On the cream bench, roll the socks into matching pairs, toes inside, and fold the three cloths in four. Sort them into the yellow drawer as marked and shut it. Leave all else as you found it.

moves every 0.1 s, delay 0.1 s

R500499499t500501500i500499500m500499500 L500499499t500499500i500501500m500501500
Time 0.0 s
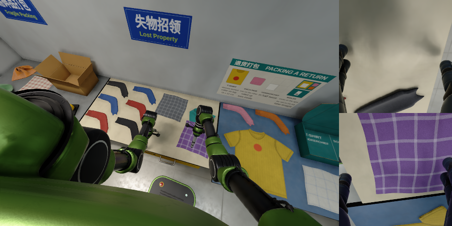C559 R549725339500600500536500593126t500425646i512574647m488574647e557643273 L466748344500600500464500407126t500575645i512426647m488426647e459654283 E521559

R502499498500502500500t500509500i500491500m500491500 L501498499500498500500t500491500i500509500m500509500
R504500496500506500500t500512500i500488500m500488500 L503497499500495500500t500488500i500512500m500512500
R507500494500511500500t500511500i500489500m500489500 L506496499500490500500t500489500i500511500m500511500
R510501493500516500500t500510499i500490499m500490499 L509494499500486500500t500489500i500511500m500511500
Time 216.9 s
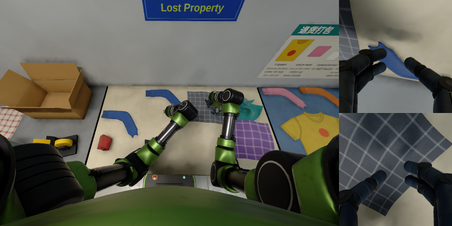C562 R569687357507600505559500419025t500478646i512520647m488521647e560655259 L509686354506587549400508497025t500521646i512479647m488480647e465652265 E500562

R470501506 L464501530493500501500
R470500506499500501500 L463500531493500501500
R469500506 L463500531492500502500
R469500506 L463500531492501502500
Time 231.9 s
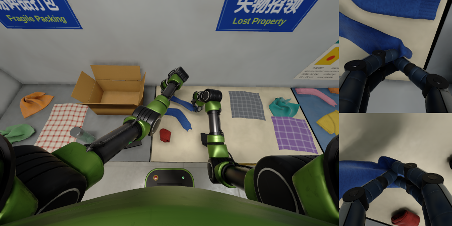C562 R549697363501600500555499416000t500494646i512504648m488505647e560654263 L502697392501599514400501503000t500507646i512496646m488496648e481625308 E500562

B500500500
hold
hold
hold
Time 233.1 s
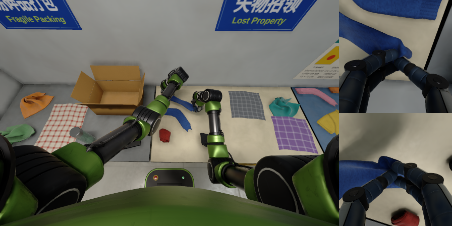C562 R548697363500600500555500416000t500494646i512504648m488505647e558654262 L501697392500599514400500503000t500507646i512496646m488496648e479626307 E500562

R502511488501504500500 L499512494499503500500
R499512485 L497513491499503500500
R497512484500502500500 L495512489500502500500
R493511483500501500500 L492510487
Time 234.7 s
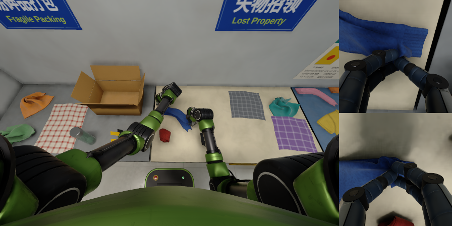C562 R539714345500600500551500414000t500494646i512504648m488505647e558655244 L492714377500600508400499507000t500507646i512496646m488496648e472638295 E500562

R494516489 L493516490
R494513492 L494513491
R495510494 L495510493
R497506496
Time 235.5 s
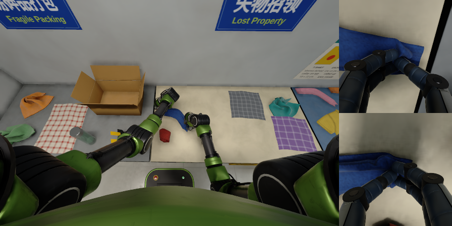C562 R536721341500600500551500414000t500494646i512504648m488505647e559655241 L489721372500600507400500507000t500507646i512496646m488496648e470640293 E500562

R500503499t500505497i500497497m500499498 L499504499t500495496i500501498m500504497
R500504498t500492499i500510498m500510499 L498504499t500508499i500489500m500491499
R501503497t500482500i500515499m500517500 L497503499t500517500i500482500m500482499
R502502496t500480501i500520500m500519501 L496501500t500519501i500481501m500480500
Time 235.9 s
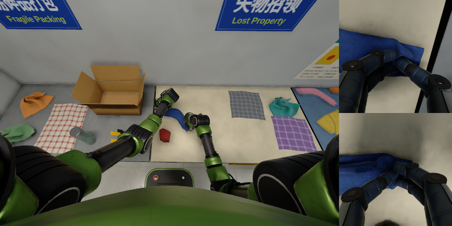C562 R536723341500600500551500414000t500491645i512507646m488508646e559655241 L488722372500600507400500507000t500510645i512492646m488493646e470640293 E500562

R502500495t500486501m500513501 L495500499t500513501i500488501m500486500
R502499495t500494500i500508500 L495499499t500505500
R501499495 L495499499m500498500
R501500496 L496500499
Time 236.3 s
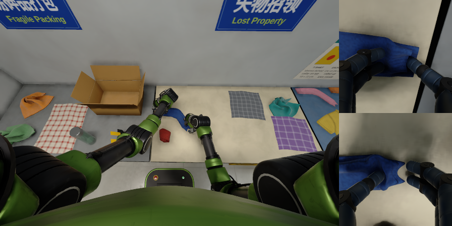C562 R537723339500600500551500414032t500475646i512524647m488524647e559655239 L487723372500600507400500507032t500525646i512477647m488476646e470640293 E500562

R501500496 L496500499
R502500496t500501500 L496500500
R502499496 L495499500
hold
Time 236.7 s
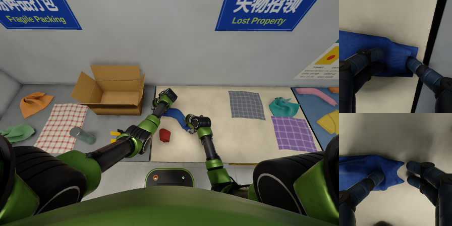C562 R538723338500600500551500414032t500474645i512524647m488524647e559655238 L486723373500600507400500507032t500525646i512476647m488476646e469641293 E500562

hold
R500496498 L499495499
R500492498 L500491499
R500487499 L500487499
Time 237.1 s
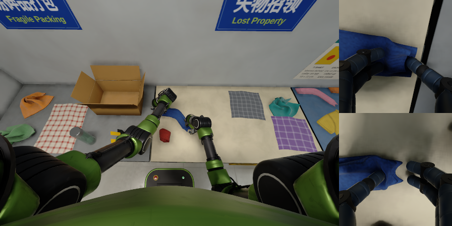C562 R538722338500600500551500414032t500475645i512524647m488524647e559655237 L485722373500600507400500507032t500525646i512476647m488476647e468641292 E500562

R500484499 L500484499
R499483499 L499484499
R499485499 L499485499
R499490500
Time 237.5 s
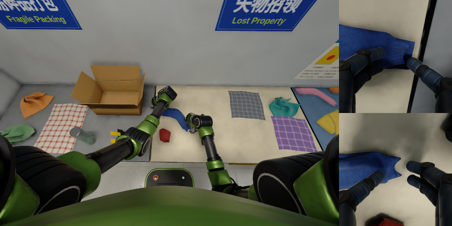C562 R538717337500600500551500414032t500475645i512524647m488524647e559655237 L485717373500600507400500507032t500525646i512476647m488476647e468642291 E500562

L500495499
R500498500
hold
hold
L503495494501498497500
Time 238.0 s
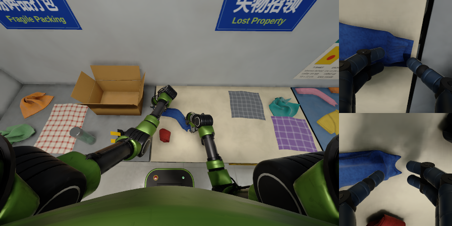C562 R538715338500600500551500414032t500475645i512524647m488524647e559655237 L485715373500600507400500508032t500525646i512476647m488476647e468642290 E500562

L506491489502495494500
L510486481503491490500
L514483476504488488500
L516480473504487486500
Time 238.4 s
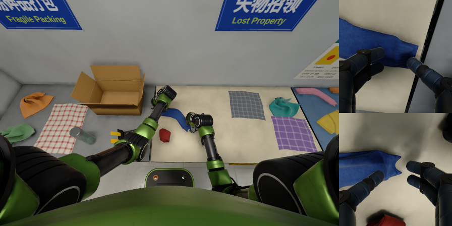C562 R538715338500600500551500414032t500475645i512524647m488524647e559655237 L488712369507599510400507500032t500525646i512476647m488476647e466645286 E500562

L517479472504486485500
L517480471504486485500
L516483471503486485500
L514487473500487484500
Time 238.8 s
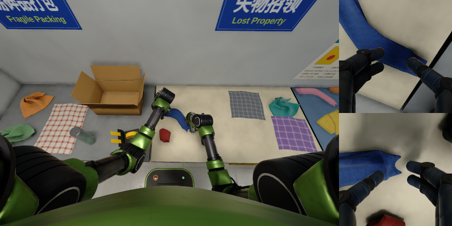C562 R538715338500600500551500414032t500475645i512524647m488524647e559655237 L494705359522596518404525484032t500525646i512476647m488476647e462650276 E500562

L511491477497487484500
L508494480495488484500
L506496482494488484500
L506497482493489484500
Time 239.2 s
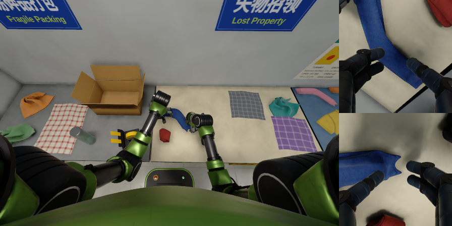C562 R538715338500600500551500414032t500475645i512524647m488524647e559655237 L499702351537591520415542469032t500525646i512476647m488476647e458652268 E500562

L505497482493489484500
L505498481493489483500
L505499481493488483500
L506500481493488484500
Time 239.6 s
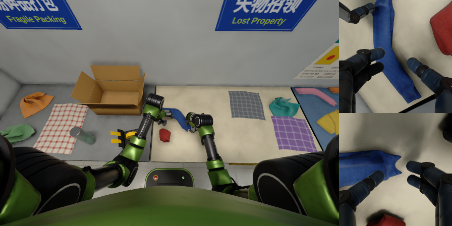C562 R538715338500600500551500414032t500475645i512524647m488524647e559655237 L501701345552583518430554454032t500525646i512476647m488476647e454654263 E500562

L506500481493488484500
L506499481493489484500
L505499481493489483500
L505500481493489483500
